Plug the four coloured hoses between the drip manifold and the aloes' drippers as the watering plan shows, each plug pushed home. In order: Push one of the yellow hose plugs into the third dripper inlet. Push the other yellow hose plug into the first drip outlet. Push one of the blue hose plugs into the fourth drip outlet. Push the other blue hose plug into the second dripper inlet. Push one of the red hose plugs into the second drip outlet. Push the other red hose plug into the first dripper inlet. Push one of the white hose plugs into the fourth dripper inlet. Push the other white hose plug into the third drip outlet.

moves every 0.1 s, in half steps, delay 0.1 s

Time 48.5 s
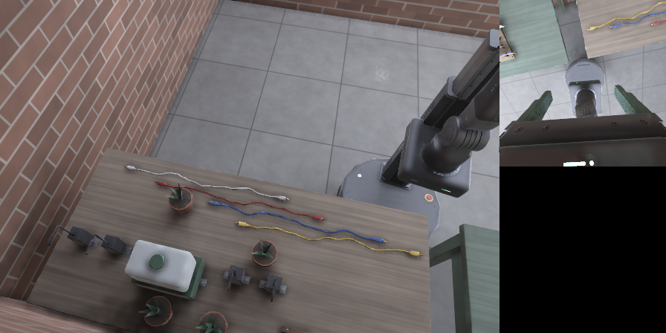C561 R669673349500600500407500536110e699641432

hold
B500498500
B501494500
B502488500
B503482500
B504476500
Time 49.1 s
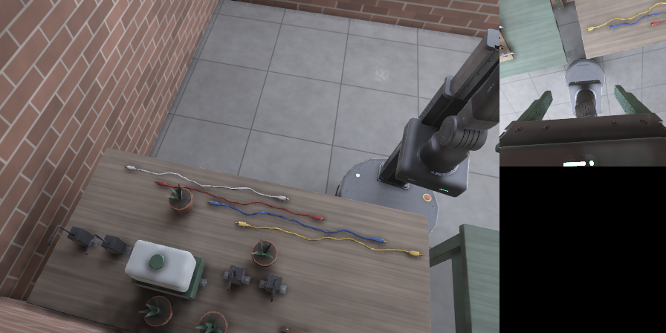C561 R665673350500600500407500536110e694641433

B504470500
B505464500
B506459500
B507454500
B508449500
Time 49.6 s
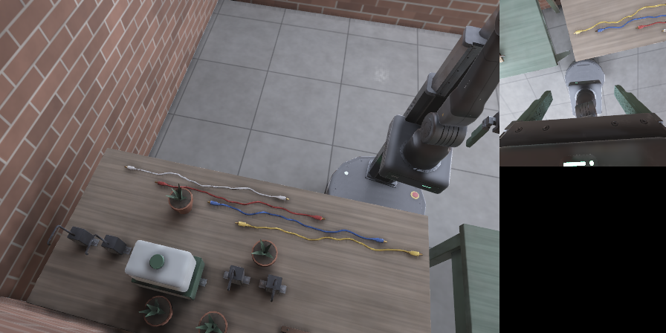C561 R645673354500600500407500536110e675641438

B508445500
B509441500
B509438500
B510435499
B510432499
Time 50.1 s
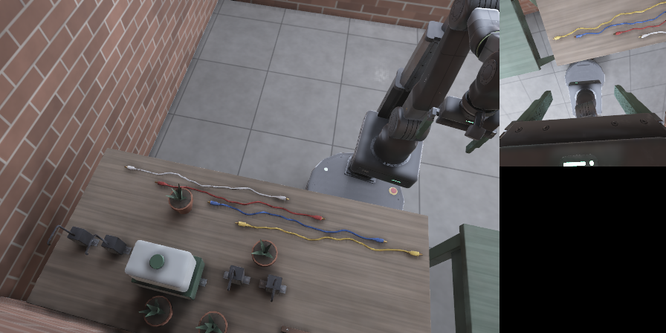C561 R614673361500600500407500536110e643641445

B511429500
B511428500
B511427500
B511426500
B511426500
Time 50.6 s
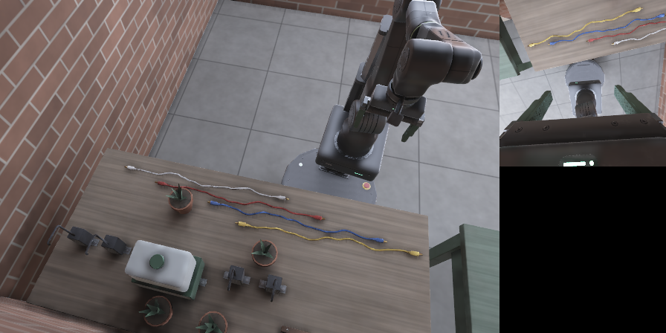C561 R579673369500600500407500536110e613641451

B511426500
B511427500
B510428500
B510430500
B510433500
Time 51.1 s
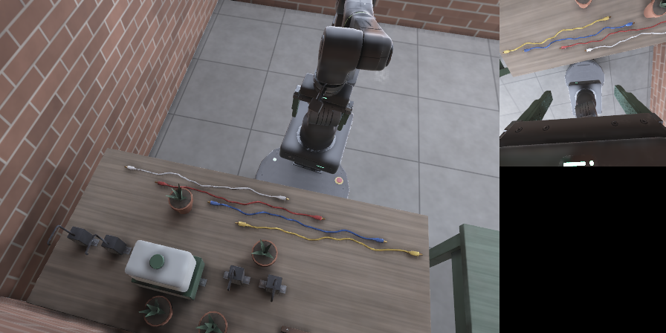C561 R537673379500600500407500536110e567641462

B510436499
B509439499
B509442500
B508447500
B507451500
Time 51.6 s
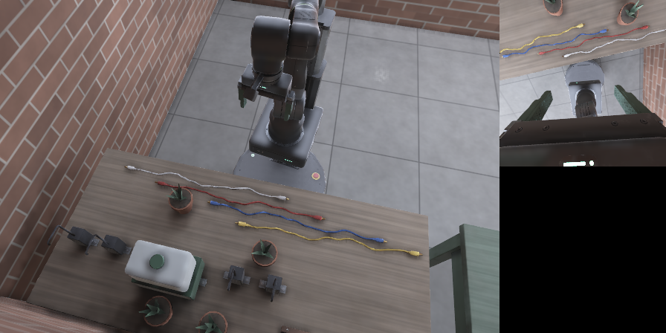C561 R505673386500600500407500536110e535641469

B506456500
B506461500
B505467500
B504472500
B503478500
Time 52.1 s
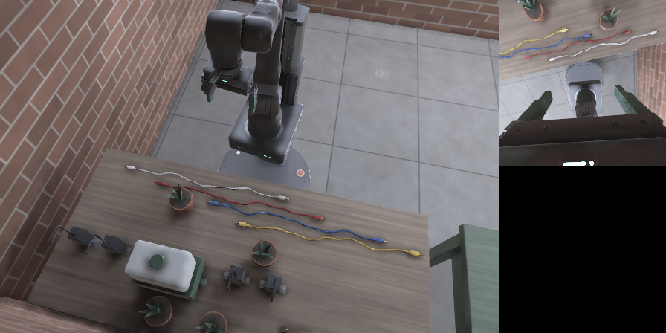C561 R486673390500600500407500536110e518641472

B503484500
B502490500
hold
hold
hold
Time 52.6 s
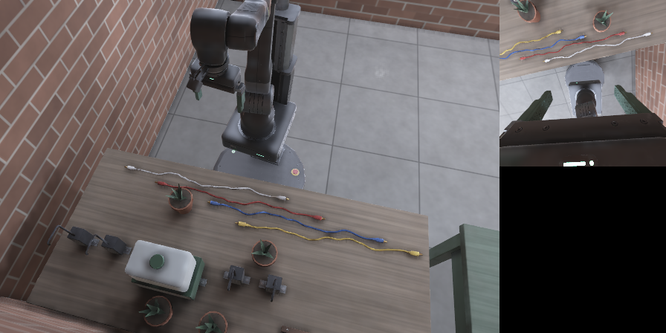C561 R480673391500600500407500536110e510641474

hold
hold
hold
R500506500
R500514500e500516500
R500526500e500530500
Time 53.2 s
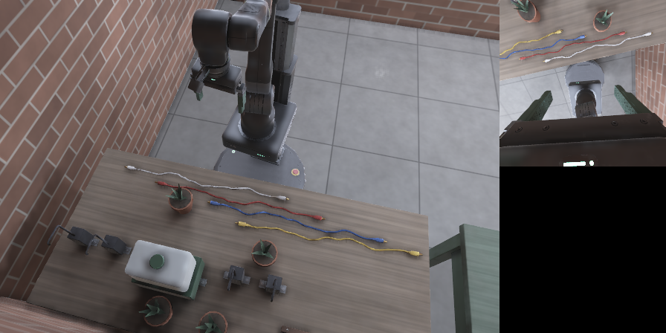C561 R481674391500600500407500536110e511641474

R500536500e501540498
R500544500e500542500
R500552500e501544503
R500550500e501542503
R500544500e500542500
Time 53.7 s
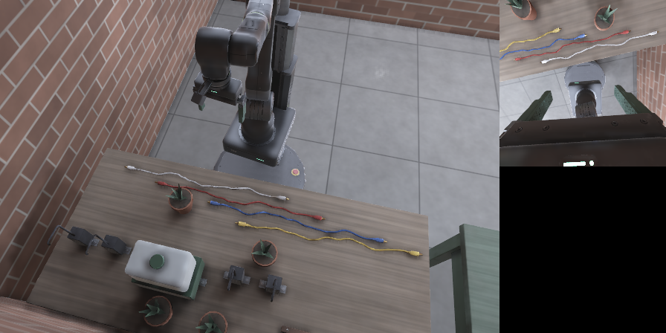C561 R481687391500600500407500536110e511653475

R500542500e500542500
R500542500e500542500
R500542500e500542500
R500544500e500542500
R500542500e500542500
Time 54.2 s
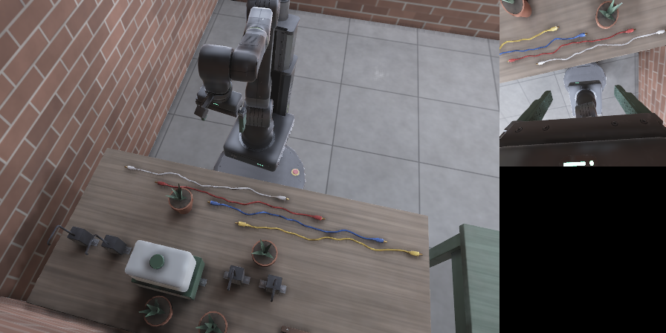C561 R481698391500600500407500536110e511665475

R500540500e500542500
R500538500e500542500
R500540500e500542500
R500542500e500542500
R500544500e500542500
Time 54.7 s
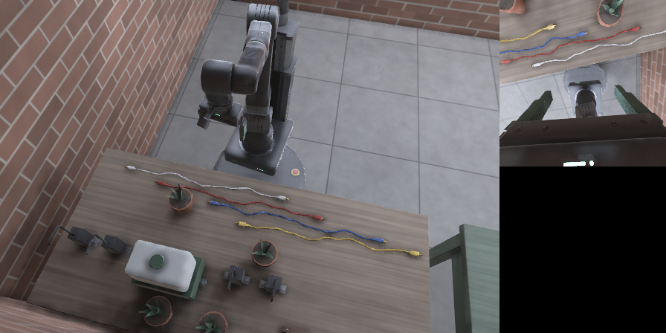C561 R481708391500600500407500536110e511674475

R500540500e500542500
R500540500e500542500
R500540500e500542500
R500540500e500542500
R500538500e500542500
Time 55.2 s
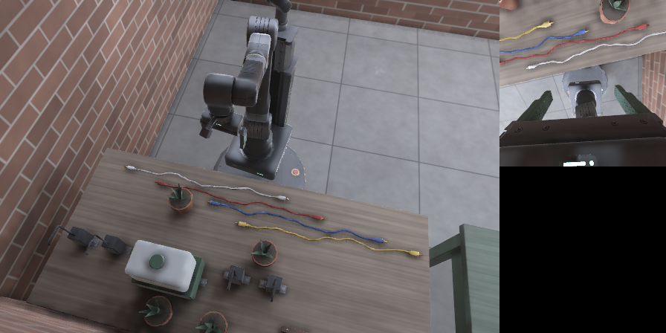C561 R481720391500600500407500536110e511687475

R500532500e499542497
R500522500e499532497
R500510500e499516497
R500504500
hold
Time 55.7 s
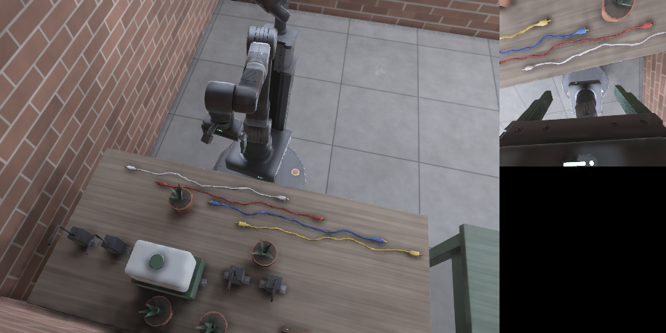C561 R481725391500600500407500536110e511694474

hold
hold
R501516482506514506460
R501532462511526513460
R502540451512530516460
R504538455511532517500
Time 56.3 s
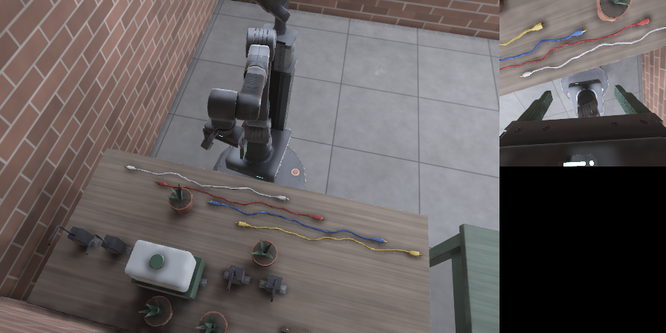C561 R481729387496600504411494545110e509693470

R506538455510532519500
R509538455507530520460
R511538456504528523460
R511538458503528524460
R513538459503528524460
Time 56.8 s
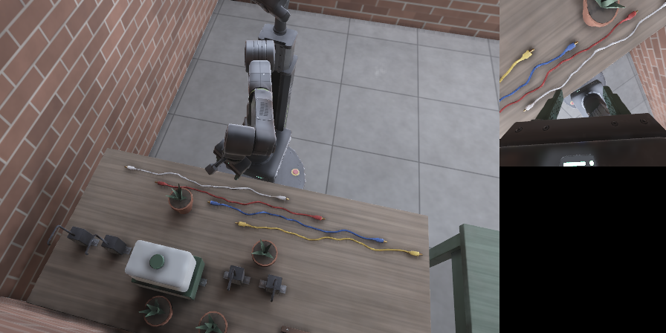C561 R483740374479596516432473568070e509693453

R513538459500528525460
R515536460496526528481
R517534461495526527500
R518534462492524527500
R517534464489522528500
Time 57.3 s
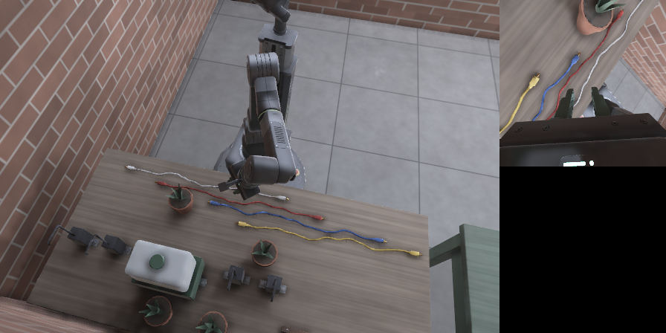C561 R487749364463590522457462582030e511694442

R517532466486522526500
R517530466484522525500
R516530467481520526500
R516530470481518526500
R514528471478518524500
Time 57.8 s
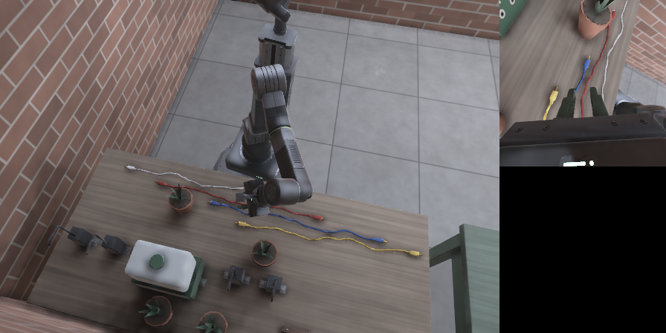C561 R491758354445581521485466593025e515697432

R514526471476518523500
R511524472475518521500
R510524474473516520500
R507522474472514519500
R507518479473512517500
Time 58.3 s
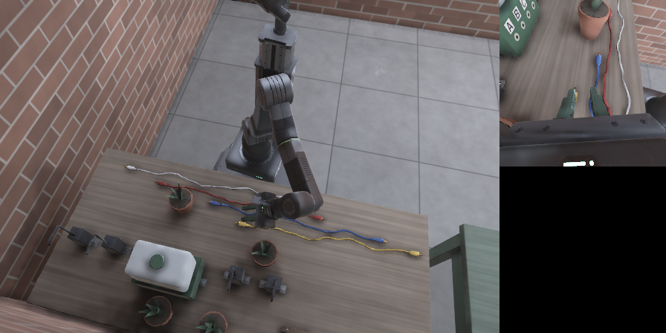C561 R495765345431571513508489599025e521700424

R502510488481508510500
R499504497
hold
hold
hold
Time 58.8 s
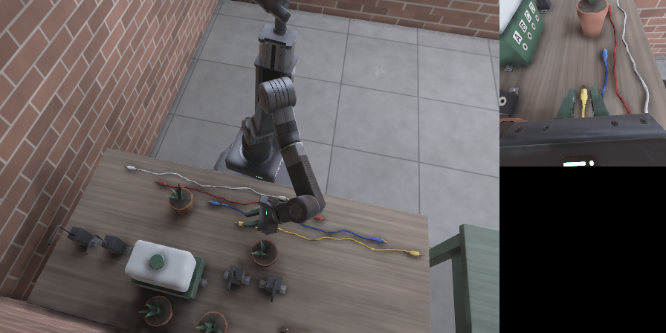C561 R496768343427568509513500599025e522700423

hold
R498498504
hold
R498498504
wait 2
R489526503500506500500
R482552504500512500500
R483556502500510500500
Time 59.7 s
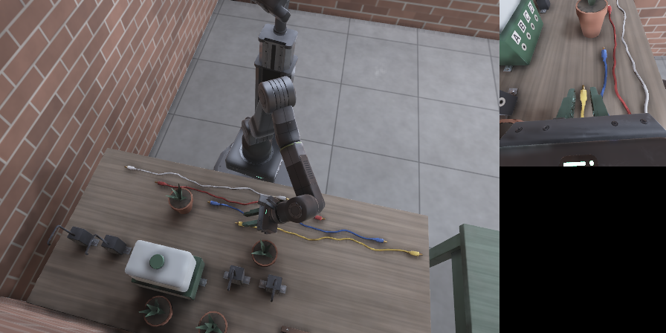C561 R495769343427568510514500599025e521701422

R487544502500506500500
R494524503
hold
hold
hold
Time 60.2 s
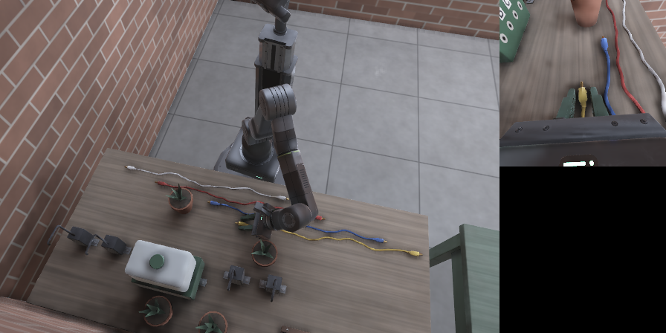C561 R492779343428568515520500598025e522703417

R499498502500500500475
hold
hold
hold
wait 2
R492490510501496498500
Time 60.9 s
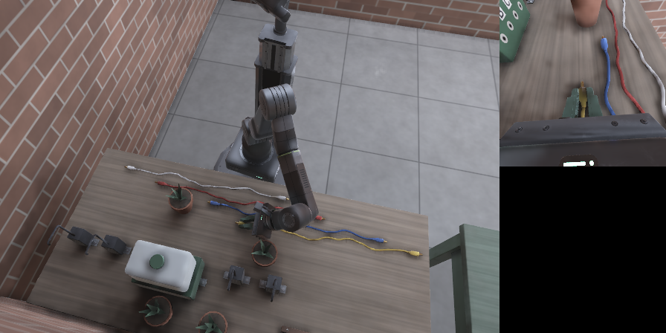C561 R492779343428568515520500598013e522703417

R480474521501490498500
R462464541499486497500
R445466559500480496500
R433472568500476496500
R427478572502476496500
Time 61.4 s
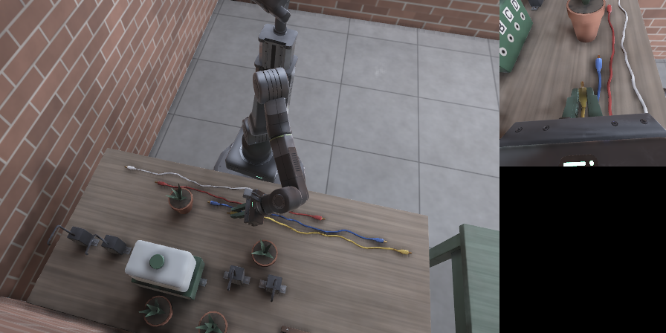C561 R483772353428570506507499600013e517697430

R423486570502474496500
R421490569502474496500
R419494565502474496500
R415496559502472496500
R412500552501470498500
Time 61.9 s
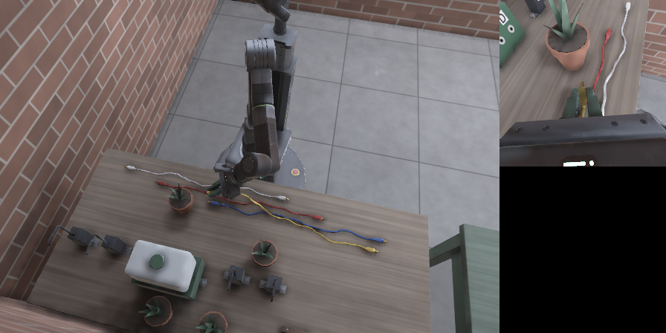C561 R459770372432573488480497598013e508693463

R409502546503468499500
R407502536502466501500
R407500524500464500500
R409496512497464501500
R411490499497464501500
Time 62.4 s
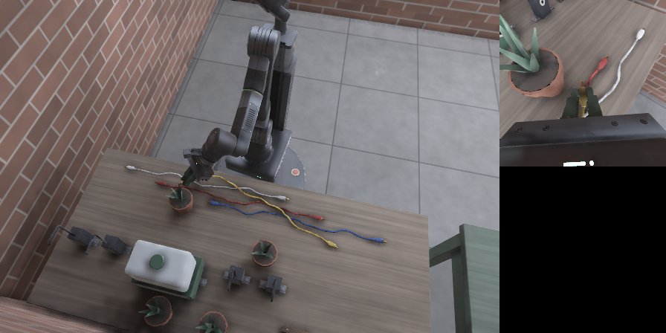C561 R437770380439573470453497588013e512694473

R416486486496464500500
R420482475496464500500
R423480462495464502500
R427482451495464502500
R430486441495464502500
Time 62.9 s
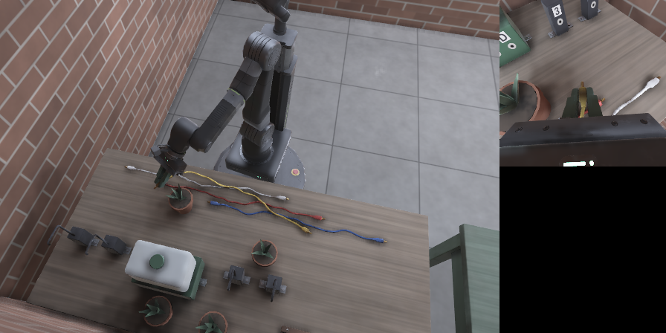C561 R416766374453571448426501568013e510693463

R433494431495462502500
R438502422496464503500
R441512415496466503500
R447518414498468504500
R453524419498472504500
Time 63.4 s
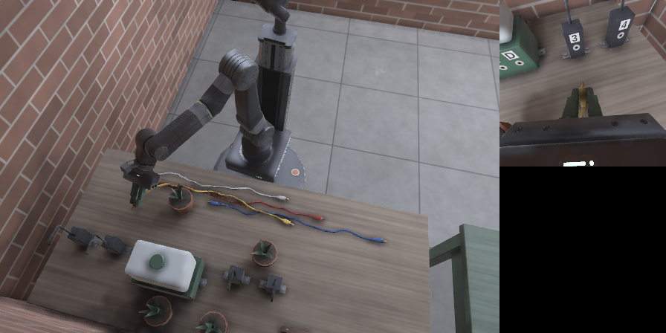C561 R398767354471569433409501541013e491695444

R465522431499476502500
R476518448499480502500
R486510467499486502500
R496502486
hold
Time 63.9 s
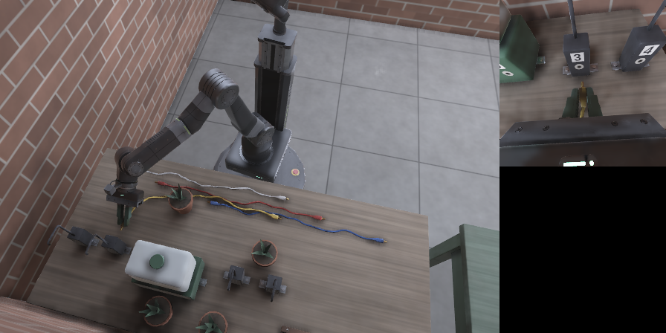C561 R391772340483568429403500523013e475702430

hold
R502498501
hold
hold
R504498500
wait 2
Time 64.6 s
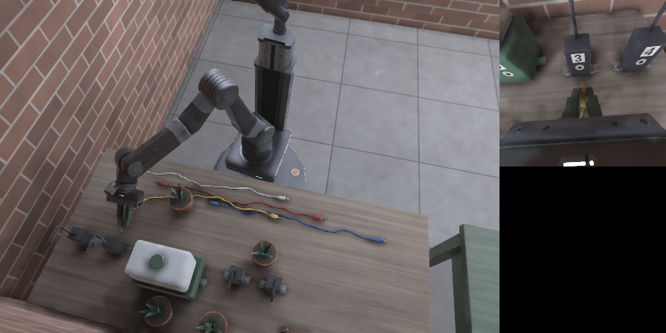C561 R391772339483568429403500524013e475702430

hold
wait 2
R501492482
R498490467
R498494467
R496496477
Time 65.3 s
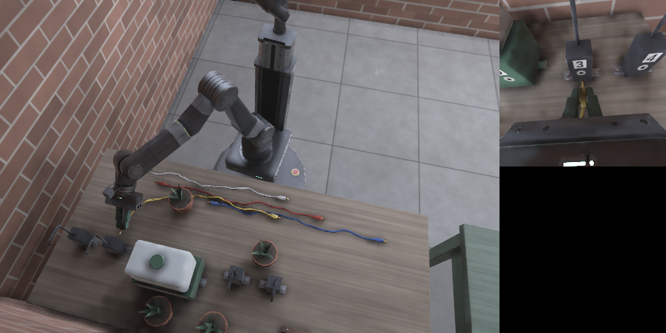C561 R390771335483568429403500524013e474704427

R497496485
R499498486
R500500484
R496498482497500501500
R496498477
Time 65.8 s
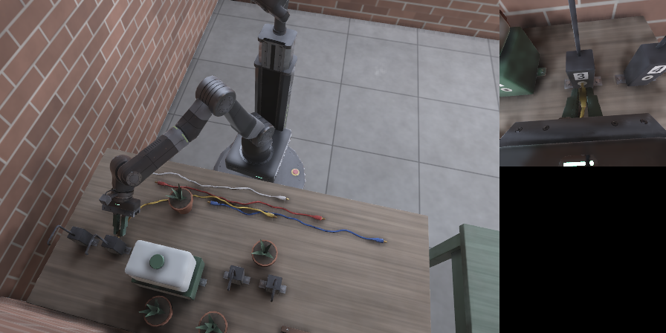C561 R390771331483569429403500524013e473705425

R495498477
R496498477
hold
hold
R500498496
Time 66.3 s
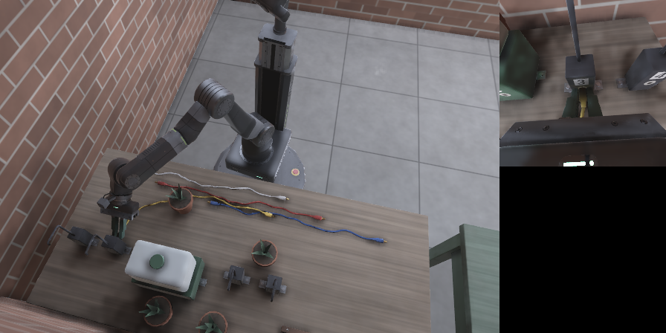C561 R389771329483569429403500523013e472706423

R503496504
R503496506
hold
R504496505500500500500
hold
